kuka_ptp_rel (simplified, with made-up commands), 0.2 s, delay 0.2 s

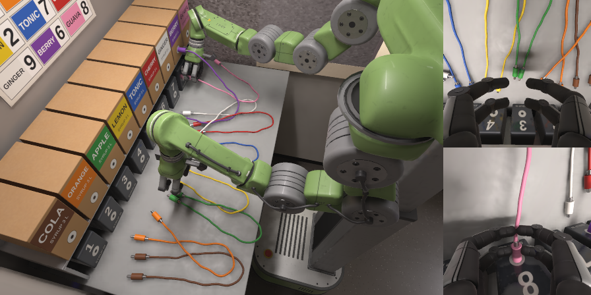R joints 23 31 32 31 161 118 30, 622 -334 903, 10 34 -93, 1 94 35, 0, tips 18 -8 130, 18 7 131, -18 13 130, -18 -15 131. L joints -3 -24 80 65 116 153 28, 480 179 998, 10 0 -99, 0 100 0, 24, tips 18 20 131, 18 -20 131, -18 -20 131, -18 20 131. Torso joints 757. Base. Camera 221 503 1721, 19 -53 -83, -96 -27 -4

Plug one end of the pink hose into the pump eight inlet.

R: PTP_REL {A1 1.39, A2 -2.06, A3 4.02, A4 0.75, A5 -3.15, A6 4.12, A7 -2.93}
R: GRIP(25.2)
R: SET_thumb({thumb_x 0.5, thumb_y -7.5, thumb_z 1.7})
R: SET_index({index_x 0.0, index_y 10.7, index_z 2.3})
R: SET_middle({middle_x 0.0, middle_y 8.1, middle_z 2.8})
R: SET_ring({ring_x 0.0, ring_y -7.8, ring_z 2.7})
L: PTP_REL {A1 -0.03, A2 -0.05, A3 0.03, A4 0.03, A5 -0.02, A6 0.01, A7 0.01}
L: GRIP(24.0)
